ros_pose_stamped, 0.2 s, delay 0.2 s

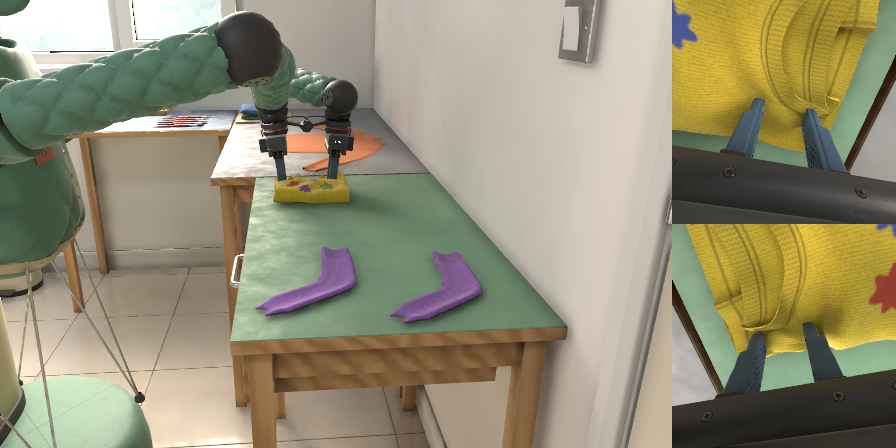R 641 218 802, 11 0 -99, 1 -100 0, 38. L 771 219 802, -11 0 -99, -1 100 0, 38. Base. Camera 670 -1247 1220, 7 93 -35, 100 -8 0
right_pose: {position: {x: 0.6407, y: 0.2176, z: 0.8016}, orientation: {x: -0.999, y: -0.005, z: -0.053, w: 0.002}}
right_gripper: {position: 0.0377}
left_pose: {position: {x: 0.7708, y: 0.2192, z: 0.8017}, orientation: {x: 0.005, y: -0.999, z: 0.000, w: 0.054}}
left_gripper: {position: 0.0380}
base: {forward: 0.0000, left: 0.0000, turn_left: 0.000}

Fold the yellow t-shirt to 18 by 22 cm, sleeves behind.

right_pose: {position: {x: 0.6409, y: 0.2128, z: 0.8076}, orientation: {x: -0.999, y: -0.005, z: -0.052, w: 0.001}}
right_gripper: {position: 0.0379}
left_pose: {position: {x: 0.7703, y: 0.2143, z: 0.8077}, orientation: {x: 0.014, y: -0.999, z: -0.001, w: 0.050}}
left_gripper: {position: 0.0383}
